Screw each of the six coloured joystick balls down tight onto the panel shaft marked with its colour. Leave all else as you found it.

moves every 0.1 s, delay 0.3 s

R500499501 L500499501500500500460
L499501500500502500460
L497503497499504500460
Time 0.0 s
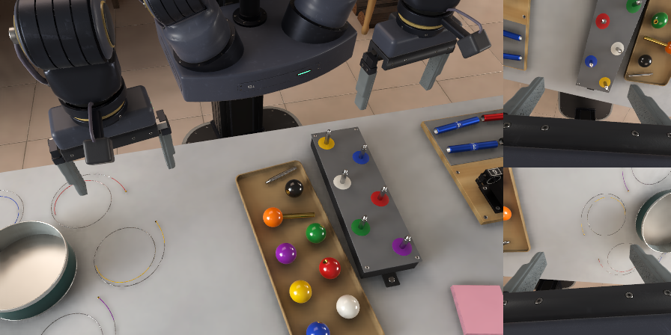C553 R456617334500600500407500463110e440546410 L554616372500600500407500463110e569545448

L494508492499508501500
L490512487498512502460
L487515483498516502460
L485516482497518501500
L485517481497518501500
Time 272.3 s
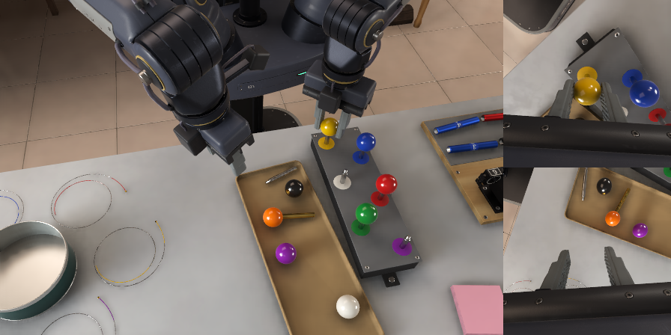C553 R489624347516597516568501427045e426564395 L535649383500600500584500446040e590566434

L500499501500456500500e493492502
L500499501500445500500
L500500501500444500500
L500499501500443500500
L500499502500443500500
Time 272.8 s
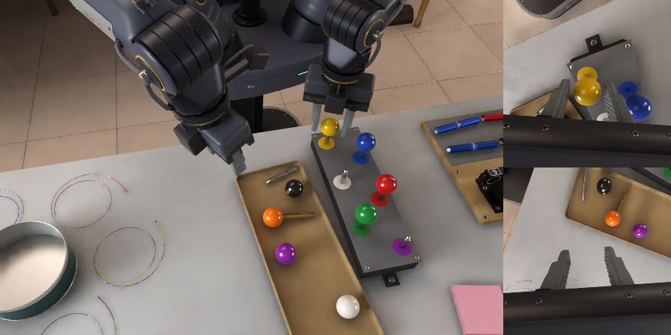C553 R489624347516597516568501427045e426564395 L535649383500600500599500484045e589564434

L501499501500443500500
L501499501500443500500
L500499501500443500500
L500499501500443500500
L500499501500444500500
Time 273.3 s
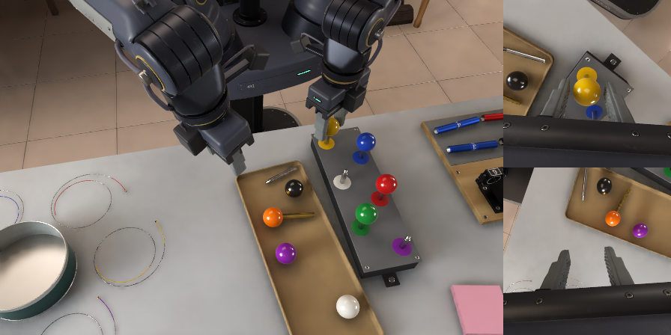C553 R489624347516597516568501427045e426564395 L535649383500600500572500569045e582557437

L501500501500442500500
L500499501500443500500
L500499502500444500500
L500499501500444500500
L501500501500443500500
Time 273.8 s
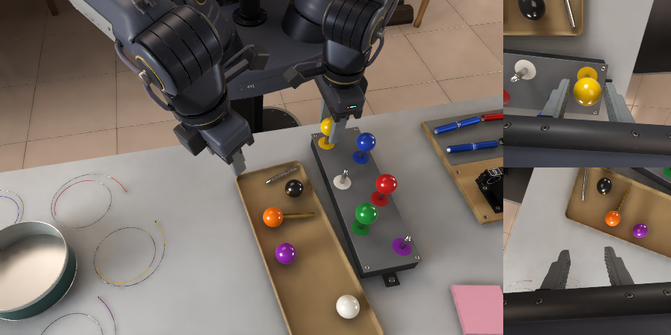C553 R489624347516597516568501427045e426564395 L535649383500600500468500595045e574552439

L500499501500442500500
L500499502500444500500
L500499501500444500500
L501499501500443500500e487497502
L501499501500442500500
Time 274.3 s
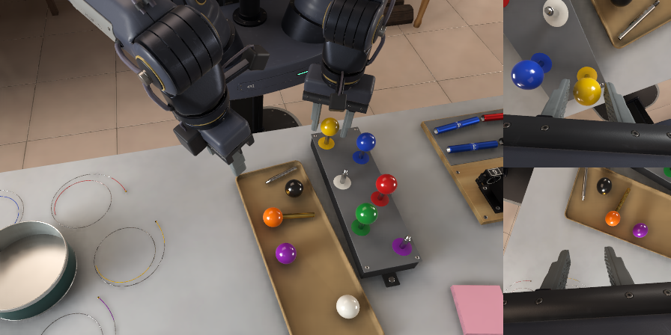C553 R489624347516597516568501427045e426564395 L535649383500600500402500522045e566548442

L501500501500444500500
L500500501500443500500
L500499501500443500500
L500499501500443500500
L500499501500443500500
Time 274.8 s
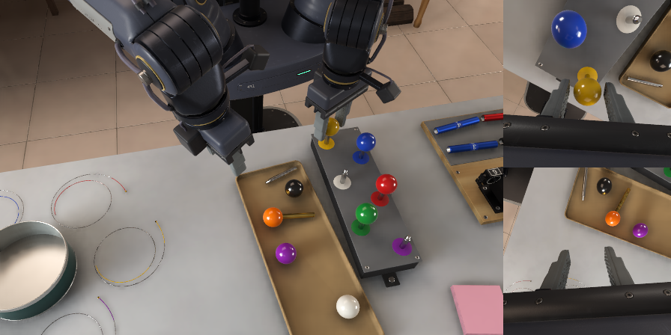C553 R489624347516597516568501427045e426564395 L535649383500600500424500435045e558546444

L501500501500443500500
L501500501499444500500
L501500501500443499500
L500499502500442500500
L500499501500443500500
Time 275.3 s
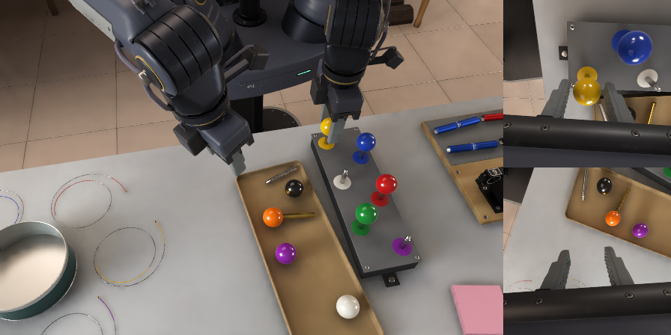C553 R489624347516597516568501427045e426564395 L535649383499600500525501403045e548544446

L501499501500447500460
L501500501500464500460e478504501
L501499501500485500460
hold
L500499501
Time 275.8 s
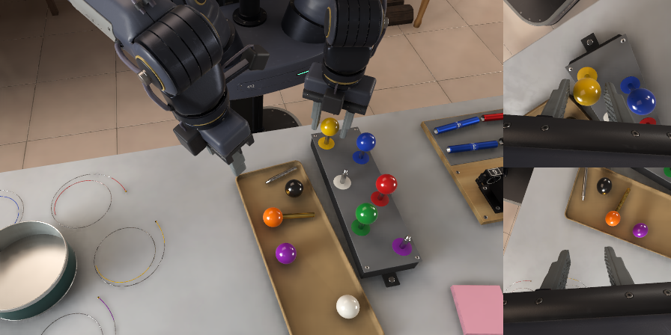C553 R489624347516597516568501427045e427564394 L535649383500600500595501468045e536545447

L501500501499500500490
L501500501499500500490
L501500501500500500490
hold
hold
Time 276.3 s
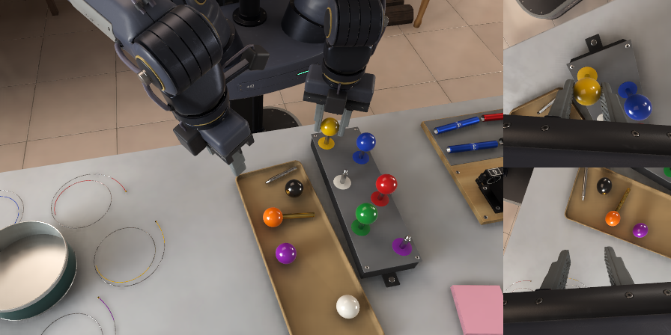C553 R489624347516597516568501427045e426564394 L535649383499600500597500474034e533546448

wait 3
L501500501500523499500
L501500501500546500500
L501500501500556500500
L501500501499557500500
L501500501500558500500
L501500501500557500500
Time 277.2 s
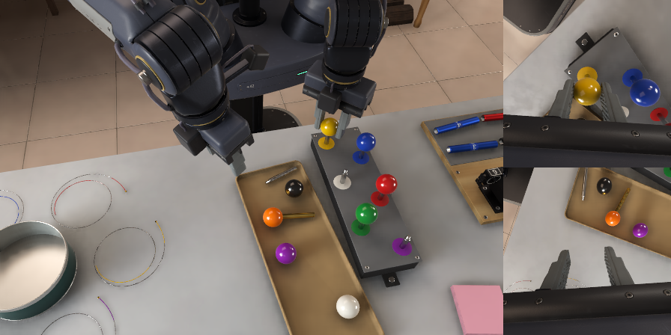C553 R489624347516597516568501427045e427564394 L535649383500600500578500438034e536545447

L501500501500558500500
L501500501500557500500
L501500501500557500500
L501500501500557500500
L501500501500557501500
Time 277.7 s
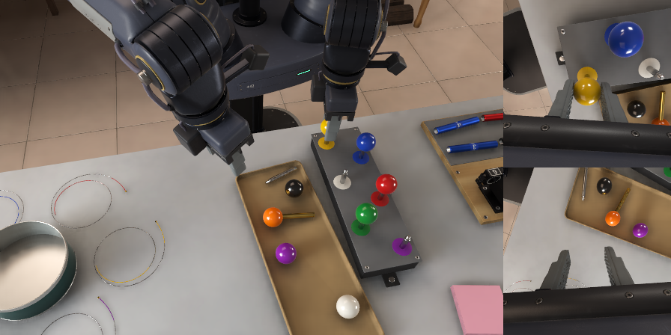C553 R489624347516597516568501427045e426564394 L535649383500600500486500401034e548544446

L500500501500558500500
L500500501500558500500
L500500501500558500500
L501500501500557500500
L501500501500558500500
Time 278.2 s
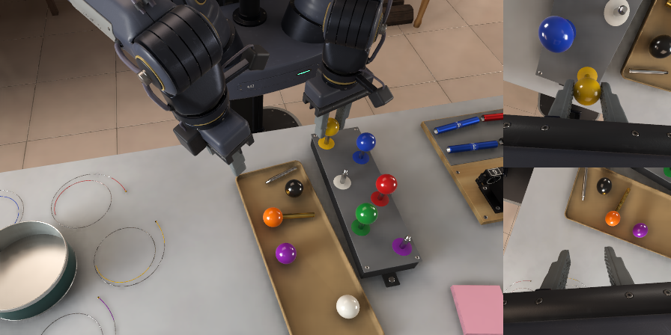C553 R489624347516597516568501427045e426564394 L535649383500600500413500451034e558546444

L500500501500558500500
L500500501500557500500
L500500501500557500500
L500500501500557500500
L500500501500558500500
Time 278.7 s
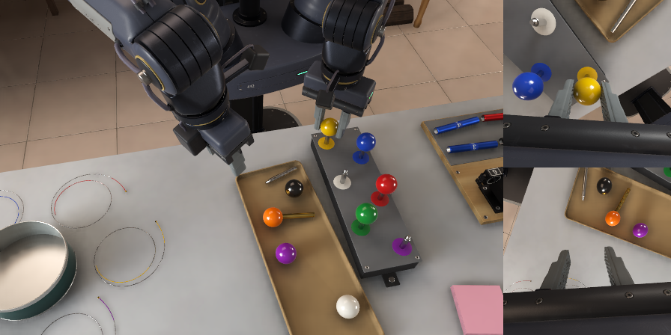C553 R489624347516597516568501427045e426564395 L535649383500600500414500550034e567548442

L500500501500558500500
L500500501500557500500
L500500501500557500500
L500500501500557500500
L500500501500557500500
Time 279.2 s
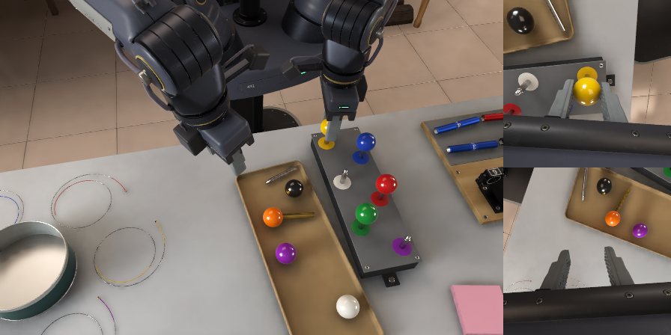C553 R489624347516597516568501427045e426564395 L535649383500600500499500600034e575552439

L500500501500557500500
L500500502500557500500
L500500502500557500500
L500500502501558500500
L500500502501557500500
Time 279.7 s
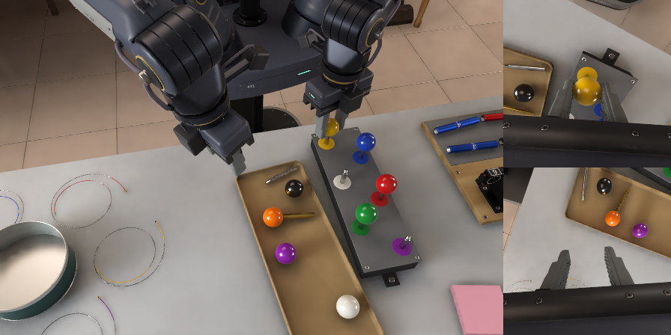C553 R489624347516597516568501427045e426564395 L535649383500600499590500544034e582558437

L500500501500553500511
L500500501500533500500
L500500501500513500500
hold
L501499501500497500500
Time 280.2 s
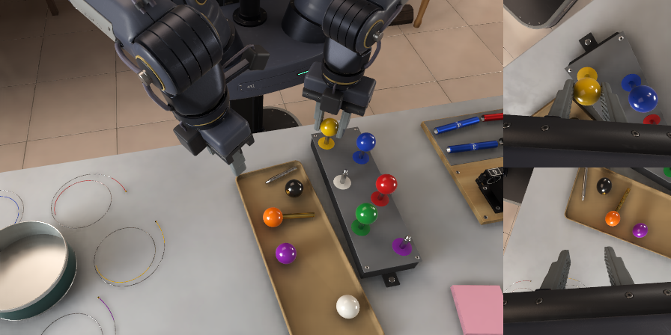C553 R489624347516597516568501427045e426564395 L535649383500600500587500450036e589564434

L501499501500478500500
L500499501500458500500
L500499501500447500500
L500499501500445500500
L501499501500445500500
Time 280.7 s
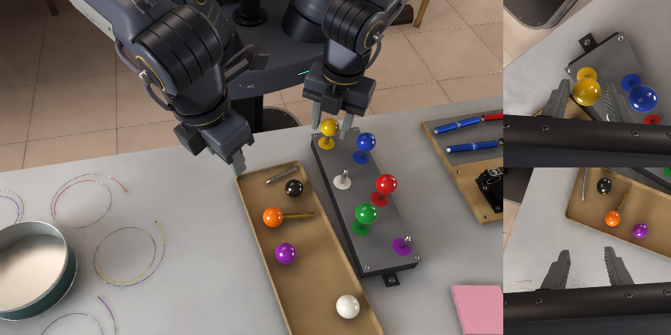C553 R489624347516597516568501427045e426564395 L535649383500600500589500455045e589564434

L500500501500445500500e489491504
L500499501500445499500
L500499502500445499500
L501499501500445500500
L501500501499444500500
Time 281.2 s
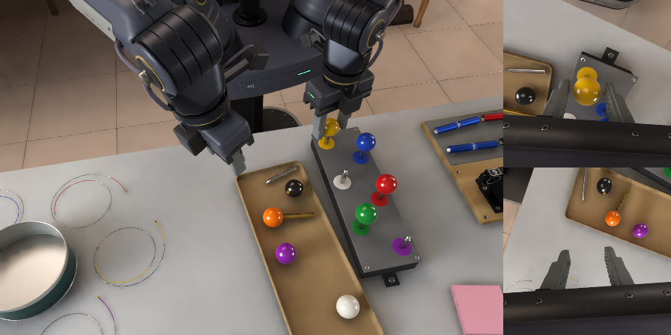C553 R489624347516597516568501427045e426564395 L535649383500600500582500557045e583558437

L500500501500444500500
L500499501500446500500
L501499501500446500500
L501499501500445500500
L500499501500446500500
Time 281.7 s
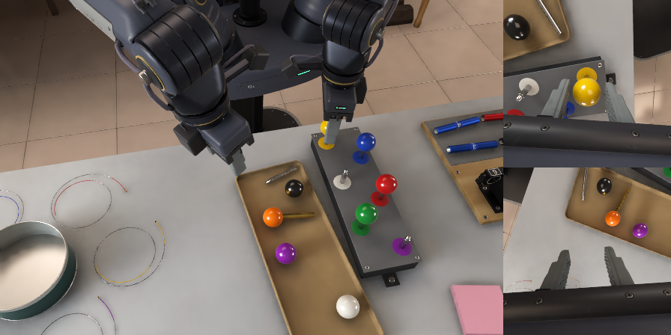C553 R489624347516597516568501427045e426564395 L535649383500600500497500600045e575553439

L500499501500446500500
L500499501500446500500
L501499501500446500500
L501499501500445500500
L501500501500445500500
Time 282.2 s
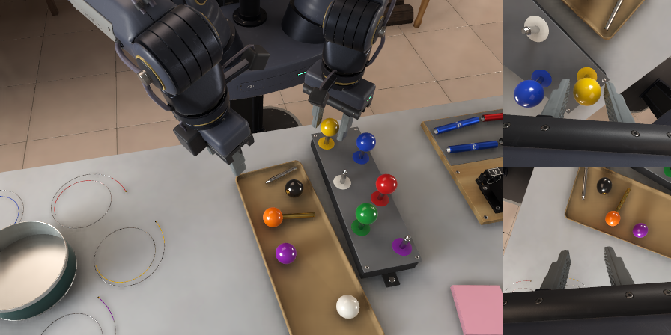C553 R489624347516597516568501427045e426564395 L535649383500600500421500561045e567549441

L500500501500446500500
L500499502500445500500
L500499502500446500500
L501499501500446500500
L501500501500447500500
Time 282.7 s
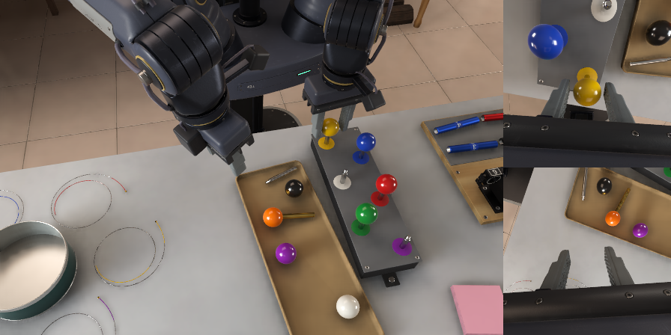C553 R489624347516597516568501427045e426564395 L535649383500600500409500459045e559546443

L500500501500445500500
L500500501500445500500
L500499501500446500500
L501499501500446500500e483500502
L501499501500449500460
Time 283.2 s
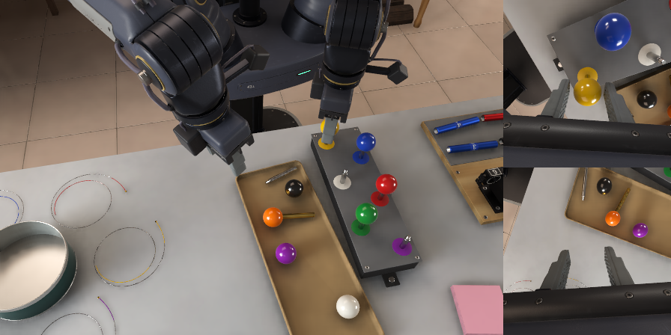C553 R489624347516597516568501427045e426564395 L535649383500600500484500401045e549545445

L501499501500465500460
L500499501500484500460
L500500501500496500462
hold
hold
